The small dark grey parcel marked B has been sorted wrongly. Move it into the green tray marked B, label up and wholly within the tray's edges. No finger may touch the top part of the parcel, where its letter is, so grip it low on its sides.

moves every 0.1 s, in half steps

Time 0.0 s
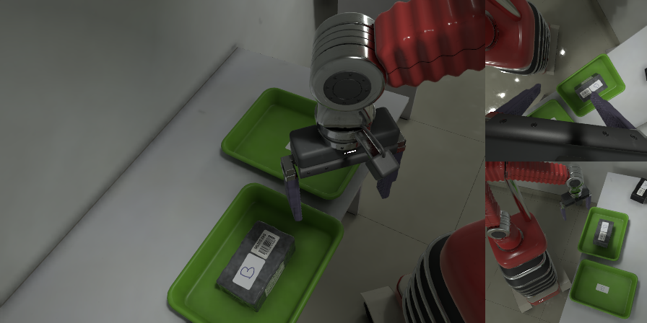C552 R511646339500600501402500479128

R500498500
R498504506
R495514518498502500500
R492526530492508500500
R488538539484516497500
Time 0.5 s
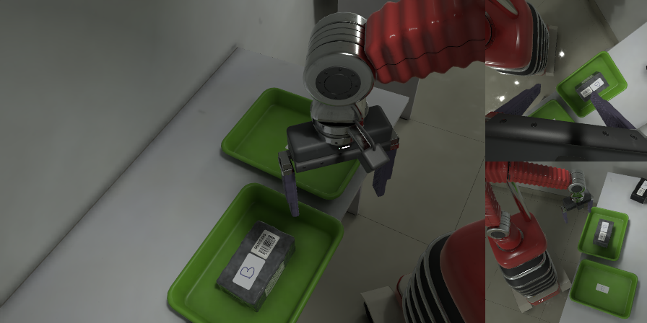C552 R510650343501600497401500483128

R485544545478522497500
R483546547474524497500
R483546547472526498500
R483546547470526500500
R483544545472526502500
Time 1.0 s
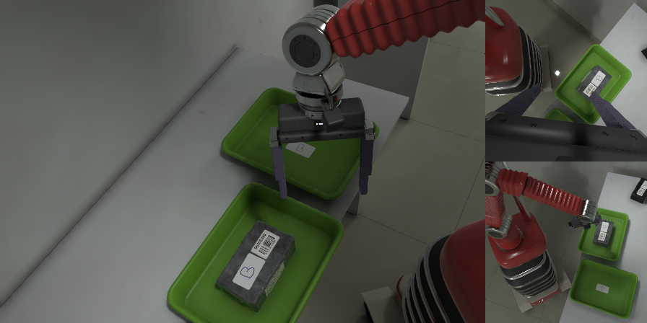C552 R506663355499596472400500505128

R481546545472526502500
R479546545472526504500
R479546547474528507500
R479546545473528509500
R478548543473526509500
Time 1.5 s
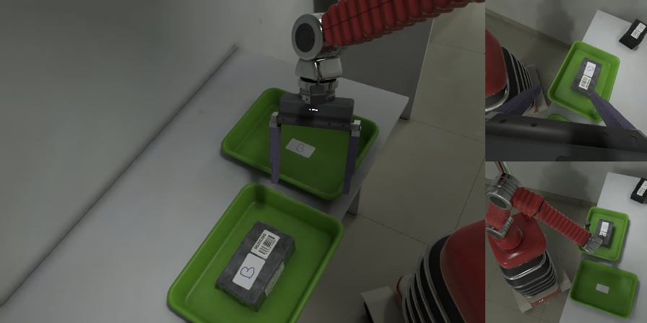C552 R500676367485585450404500529128

R476550541473526509500
R474552537473526511500
R474556535475528513500
R472558531475528515500
R471566520479522513500
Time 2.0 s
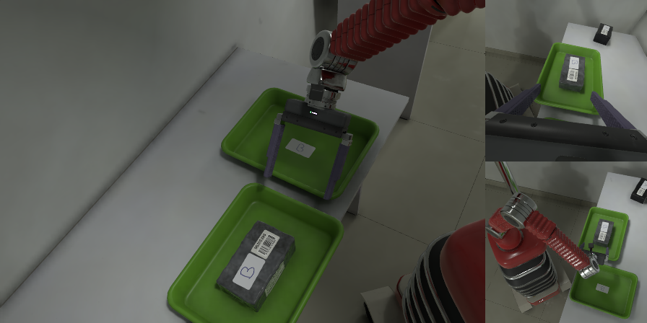C552 R494690376464569438414500551128

R469576510487514509500
R474568501494508504500
R480550491
R489526489
hold
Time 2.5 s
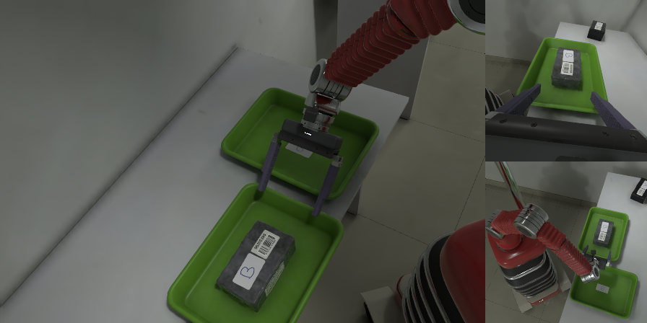C552 R488704375459565436416500554128

R500500500
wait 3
R500496500
R500494498
hold
hold
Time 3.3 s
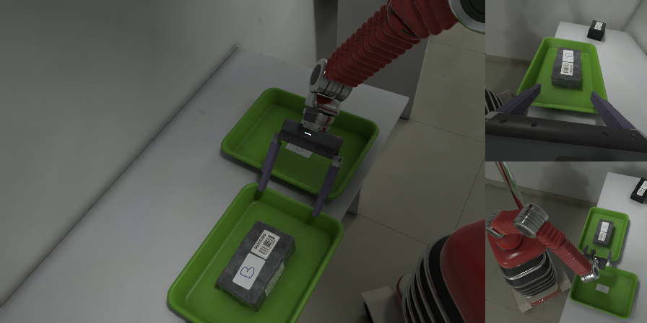C552 R488704375459566437416500555128

hold
R496506494
R493518484
R486532471
R482542465500498500500
R480548463
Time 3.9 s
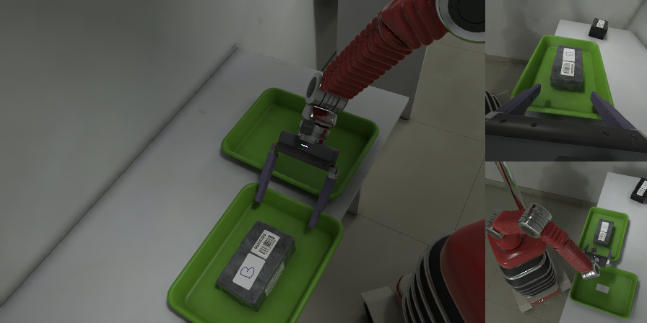C552 R485710370459566436416500554128

R480546463
R482540467
R485532475
R489522483
R493516488
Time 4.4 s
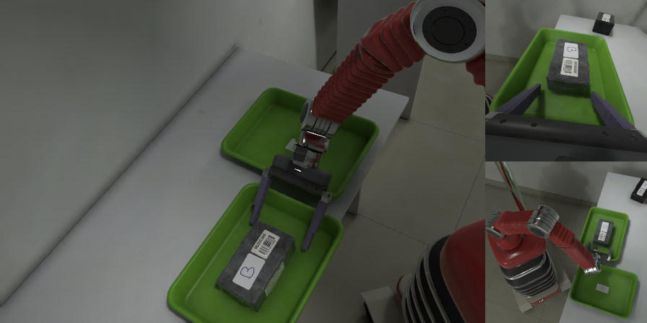C552 R481720363460565436416500554128

R496508492
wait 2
R500496500500500500460
R500498500500500500460
R500498500500500500460
hold
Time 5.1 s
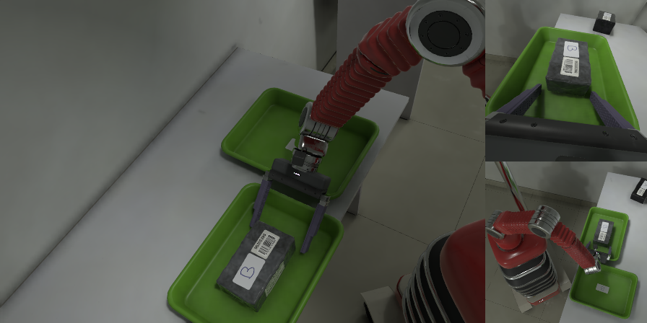C552 R481721362459565436416500554120

R500496500502500500460
R500498500502500500460
R500498498500500500460
R500498498500500500490
R500498498500500500490
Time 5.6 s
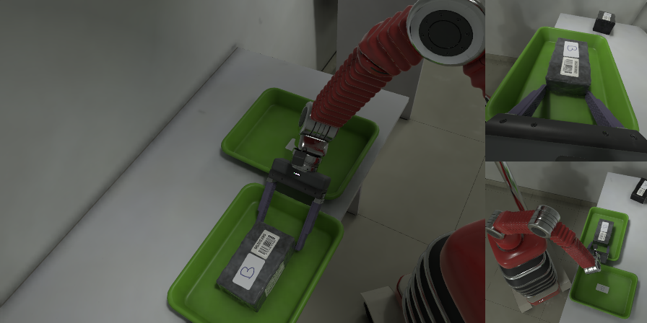C552 R480721362459566437416500554099

R500498500500500500490
hold
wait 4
R500484500
R500468500
R502444500
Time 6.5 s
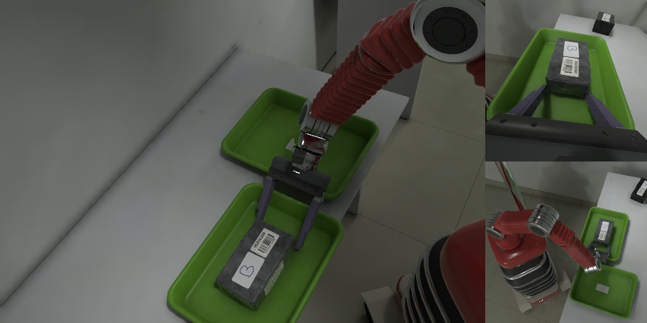C552 R480718362459566437416500554099

R504428504498502500500
R509418519498514502500
R514422533498526502500
R522440545498536500500
R525458551498538500500
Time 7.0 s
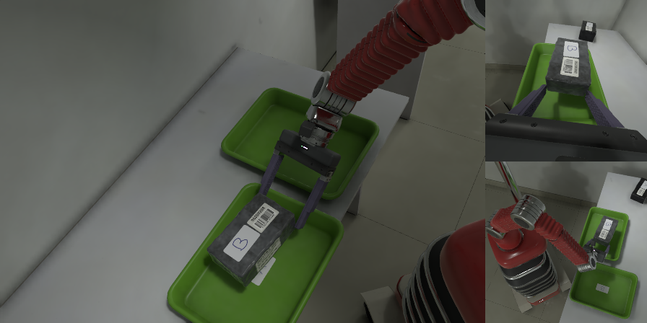C552 R483701368449566444426500567099

R529474558500538500500
R531484560500538500500
R533492562500538500500
R535496562500538500500
R535498562500538500500
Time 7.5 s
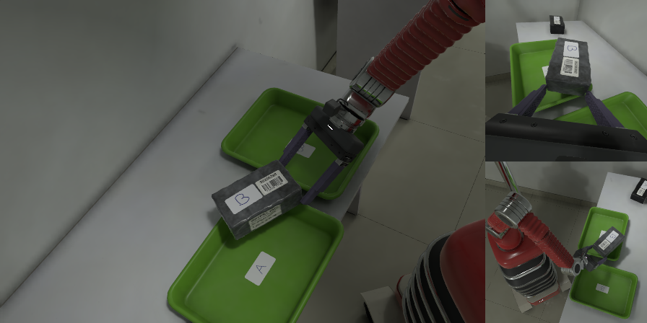C552 R492698384433566465454500589099

R535496562500538500500
R535498564500538500500
R535498564500538500500
R535498562500538500500
R537496562500540500500
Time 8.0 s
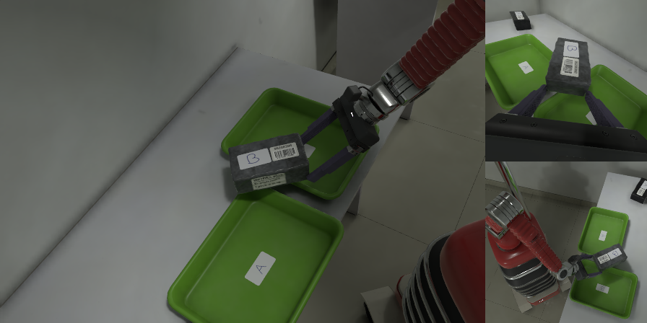C552 R501698400425566490487500599099

R539498562500538500500
R539502564500538500500
R537506562500538500500
R539508562502538500500
R539516560502532500500
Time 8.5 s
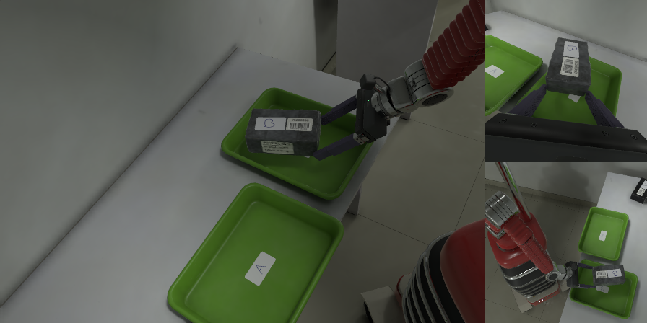C552 R511699416427566516522501597099

R533524554502524500500
R524530537500514500500
R513526519
R504514506
R500502502502500502500
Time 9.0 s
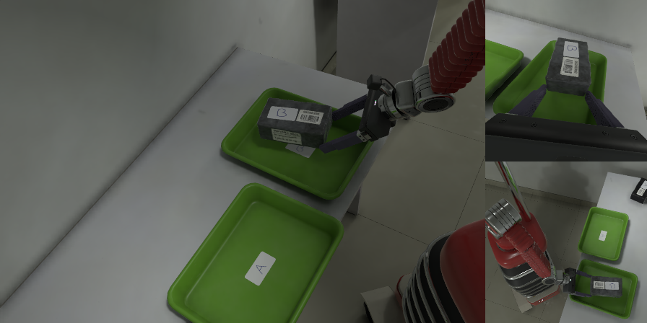C552 R516706425429566525533500594099

hold
hold
R498510498
R498526498
R496542496
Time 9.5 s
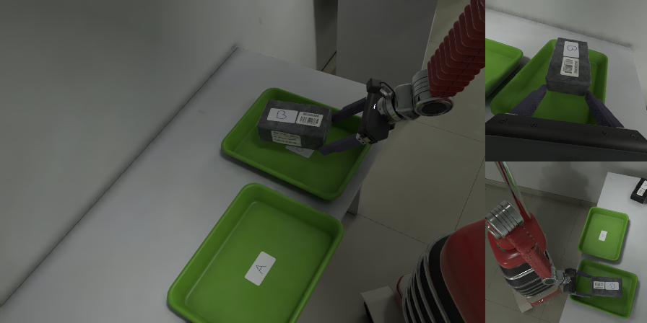C552 R515709425429566525533500594099

R496548496
R496546496
R496536498
R498524498
R500516498
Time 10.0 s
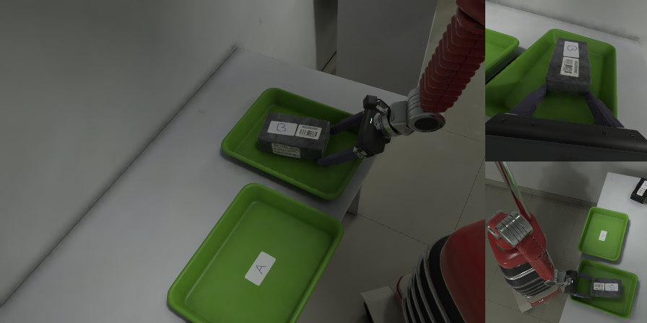C552 R514720424429566525533500594099

R500506498
hold
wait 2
R500498500500500500529
hold
hold
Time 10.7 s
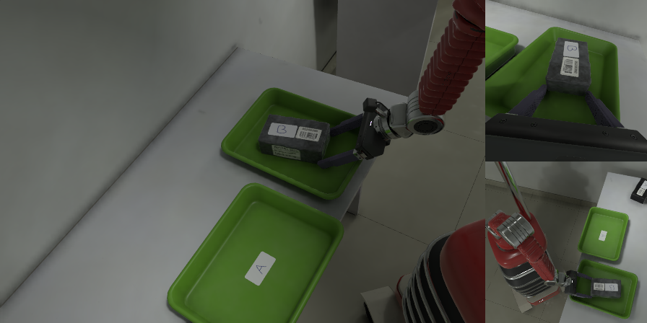C552 R514721424429566525533500594100

hold
hold
hold
hold
hold
R504492498
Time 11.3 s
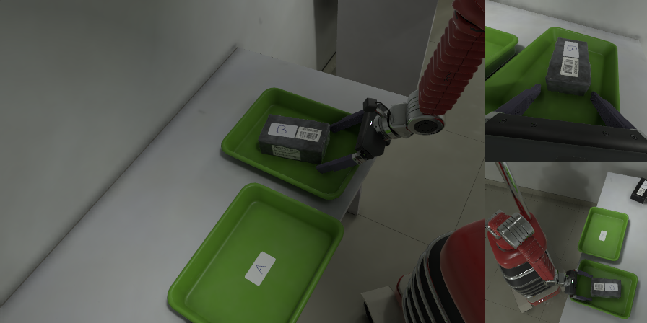C552 R514721424429566525533500594128

R510484495
R523472491
R535458488
R543444486
R545432484
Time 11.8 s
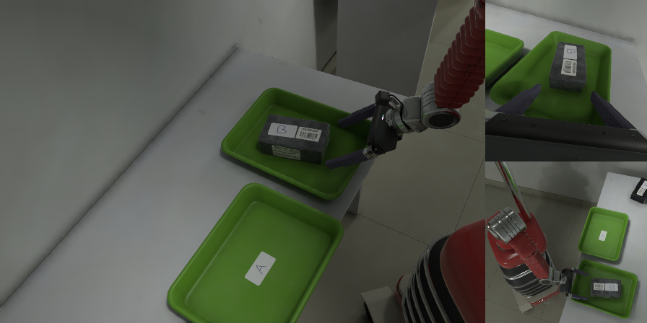C552 R521713422429565525534500594128

R543424484
R541420486
R537422488
R533428490
R525442491
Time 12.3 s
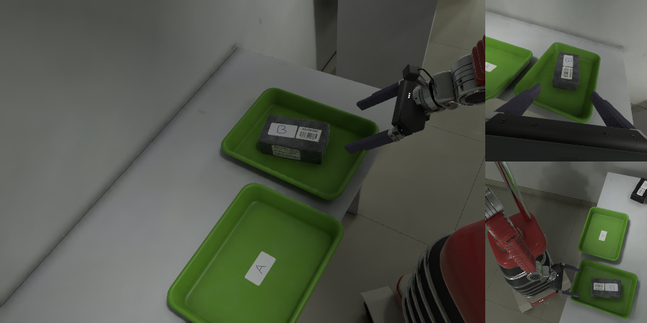C552 R531694418429566525534500594128

R518458493
R510474497
R504488498
hold
hold
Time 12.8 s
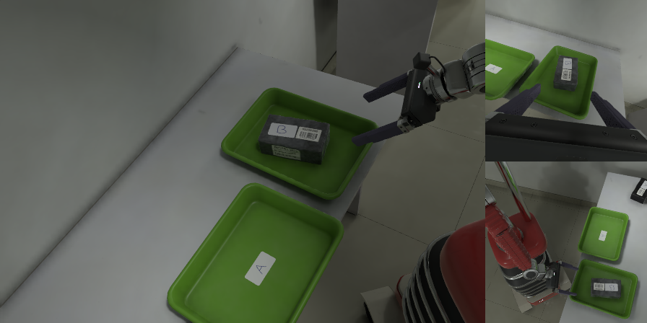C552 R534688417429566525533500594128

hold
hold
hold
hold
hold
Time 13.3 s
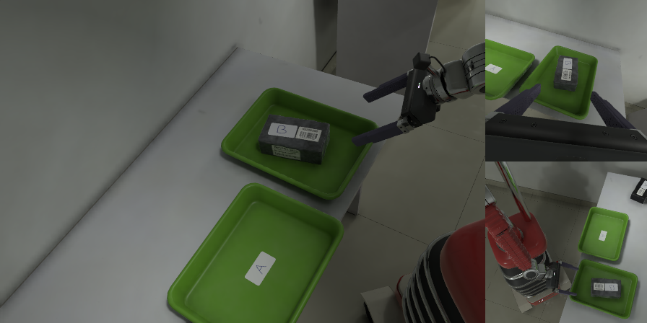C552 R534688417429566525533500594128

hold
hold
hold
hold
hold
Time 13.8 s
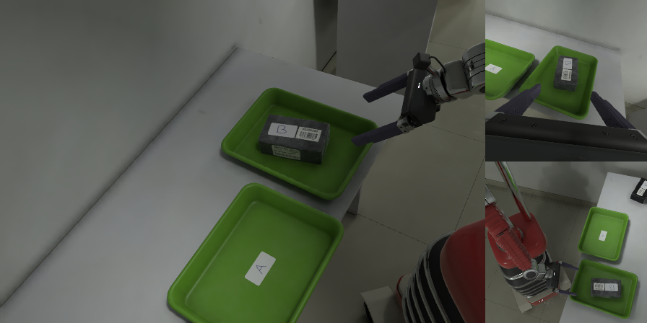C552 R534688417429566525533500594128

done
